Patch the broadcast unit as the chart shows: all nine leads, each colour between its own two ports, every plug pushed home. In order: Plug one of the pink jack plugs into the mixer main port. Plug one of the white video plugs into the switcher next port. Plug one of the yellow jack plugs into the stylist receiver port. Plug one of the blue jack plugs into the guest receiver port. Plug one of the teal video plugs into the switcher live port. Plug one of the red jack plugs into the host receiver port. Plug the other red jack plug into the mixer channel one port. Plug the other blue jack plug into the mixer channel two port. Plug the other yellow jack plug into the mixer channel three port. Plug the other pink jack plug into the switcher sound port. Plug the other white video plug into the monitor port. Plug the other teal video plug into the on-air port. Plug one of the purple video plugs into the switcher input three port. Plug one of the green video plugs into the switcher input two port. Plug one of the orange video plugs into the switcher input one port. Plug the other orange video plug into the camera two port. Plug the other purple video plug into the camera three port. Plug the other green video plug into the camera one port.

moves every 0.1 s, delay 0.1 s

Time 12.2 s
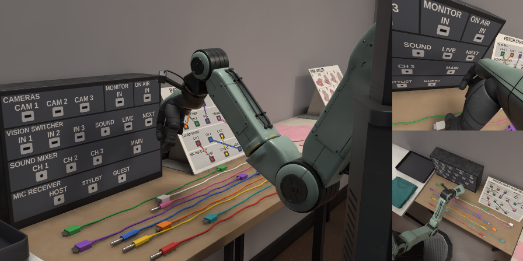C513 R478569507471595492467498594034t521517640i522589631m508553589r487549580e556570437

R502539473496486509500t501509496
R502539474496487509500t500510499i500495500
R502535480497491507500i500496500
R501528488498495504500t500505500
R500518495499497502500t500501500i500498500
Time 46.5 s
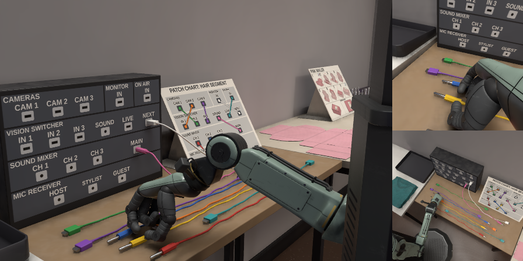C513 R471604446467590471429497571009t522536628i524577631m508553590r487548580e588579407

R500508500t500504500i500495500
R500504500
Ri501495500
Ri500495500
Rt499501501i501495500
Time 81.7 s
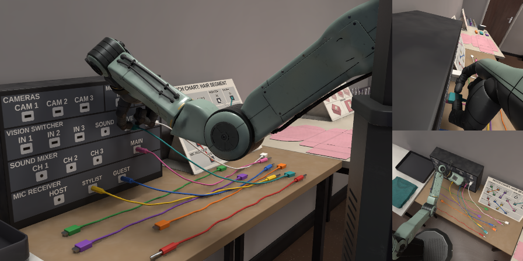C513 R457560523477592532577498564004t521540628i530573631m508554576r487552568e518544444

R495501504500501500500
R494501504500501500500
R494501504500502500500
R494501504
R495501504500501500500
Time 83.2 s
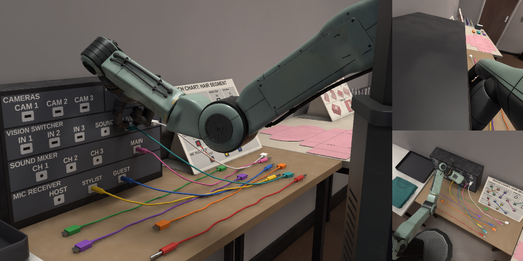C513 R455560524478592533579498561005t522539629i524574631m508554576r487552568e516541445

Rt499499500
R505501497500499500500i499502500
R507502494500496500500t500498500
R510503492500494500500t500496500i499504500m500499503r500499502
R511504491500493500500t501500500i500497499m500498514r500496512
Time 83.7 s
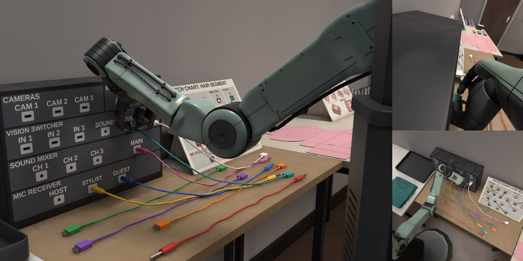C513 R457561522477592532577498563008t521538629i523576631m508554576r487552568e519544444

R510506493500494500500t501500500i501494499
R507507495500496500500t501500500
Ri501495500
R501501499i500495500
Ri500495500
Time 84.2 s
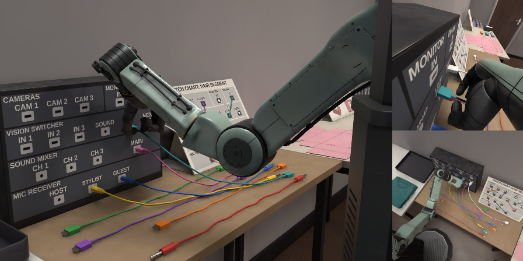C513 R461563519474592530571498570005t522537629i524570631m508552590r487548580e525551441

R499500500i500495500
Ri500498500
R499500501t501506498i501496497m500500498r500500499
R498500502t501513495i502490494m500500496r500500497
Rt502519492i504484490r500500496
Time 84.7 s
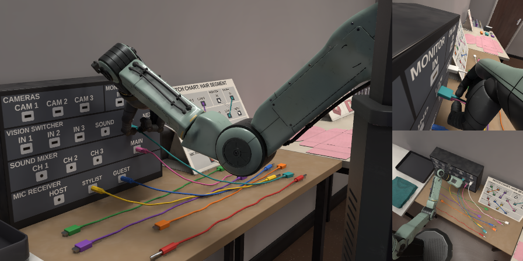C513 R461564519474592530571498570000t523539628i525564629m508552589r487548579e524551441

R497499501t502517492i504484491m500500496r500500496
R497499503t502517492m500500496r500500496
R496500505i503484491m500500496r500500497
R495500506t502517491m500500496r500501497
R494500507t503518491i504483490m500500496r500501497
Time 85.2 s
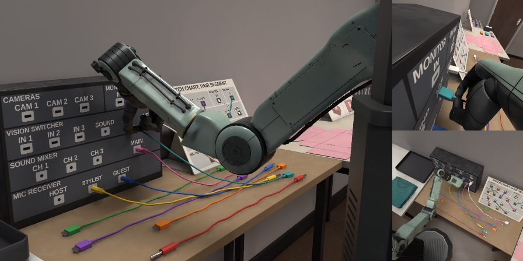C513 R461563520474592530571498570000t522544627i526561629m508552582r487548573e524550442

R493500507m500500496r500501497
R493500507m500500497r500501497
R492501506i504482488m500501497
R492501505
Rm500501499r500502499
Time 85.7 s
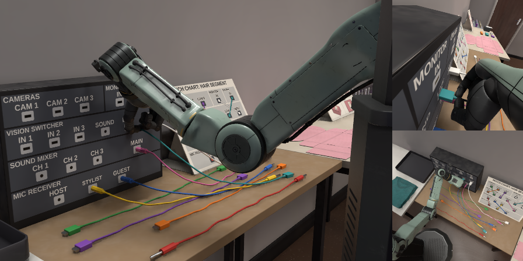C513 R461563521474592530572498570000t520545627i525562630m509553577r487550569e524550442

hold
hold
R496500502t505515493i504485490m500500501
R499500500500500500500t504505497i501497496m500498504r500498505
R499500500t503493502i499513500m499500507r500497509
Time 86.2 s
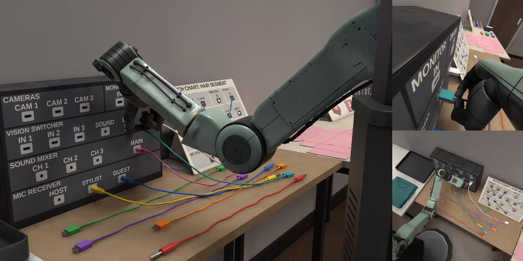C513 R461563521473592530571498570000t520545627i525562630m509553577r487551569e524551442

R499500500t503488502i498518501m499499508r500499508
R501499500t502487503i497518502m500500505r500499507
R502498500t500492501i498508501m500500507
R504493498t500498500
R507487494t500502500i501498500
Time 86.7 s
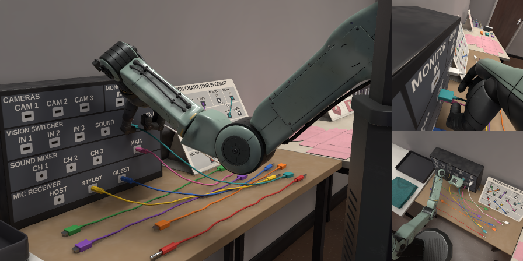C513 R462561521474592530571498570015t522532629i523581631m508552589r487549579e524551442

R511487489500497500500t500501500i500499500
R514491484501493501500t500505498i501495498m500500499r500500499
R514499480501489501500t499500500i500498500m500499500r500500501
R512506477501485501500t500501500i500499500m500500501r500500501
R510510476501482502500t501506498i501493498m500500498r500500498
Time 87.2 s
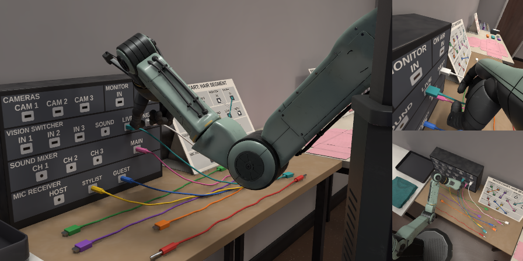C513 R468559511467591526559498581011t522535628i523578630m508552589r487548580e533559436

R510511476501482502500t500499500i500499500m500501500r500500499
R510512476501483502500t500499500i500499500
R509513476501483502500t499498501i499502501r500500501
R509513476500482501500t500500501i500501501m500500501r500500501
R509513475500482501500
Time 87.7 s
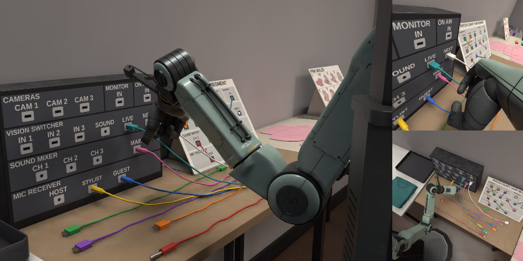C513 R473565497457589515528497596009t522536628i524576630m508553589r487548579e551571426

R509514474500482501500
R509514474500482501500
R509514474499482501500
R509514473499482501500
R510514472500483501500
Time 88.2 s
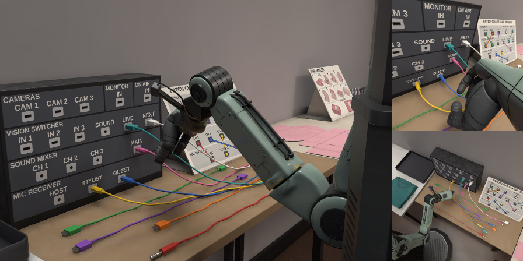C513 R478573481454589499493498600009t522536629i524576631m508553590r487548580e569577417

R510515472500482501500
R509515472499482501500
R510515472499482501500
R510515471500482500500
R510516470500482500500
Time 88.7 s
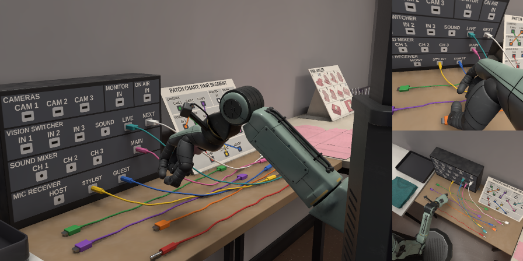C513 R483581464456588483459497591009t522536629i524576631m508553590r487548580e585579408

R510516470500482501500
R510517470500483501500
R510519470499483500500
R509521472499483500500
R507522479500487500500
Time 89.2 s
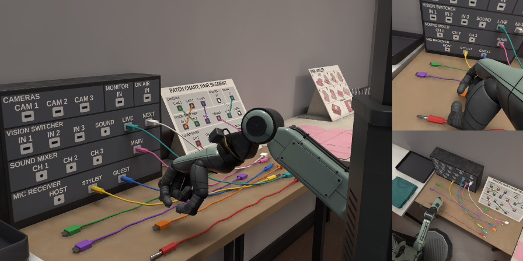C513 R489590449463588471434497575009t522536629i524576631m508553590r487548580e596578401

R505521485500491500500
R503513492
hold
hold
hold
R495507496
